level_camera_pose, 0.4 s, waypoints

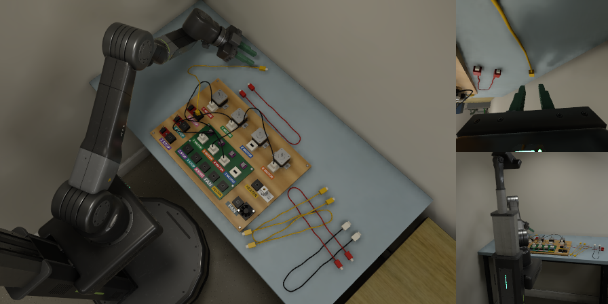R -3 1176 819, 76 62 -20, 26 0 97, 27. Base. Camera 1237, -7 93 37, 100 7 0
R499794455576562480526500597027 B500500500

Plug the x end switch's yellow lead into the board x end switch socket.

R507804453576562480526500597027
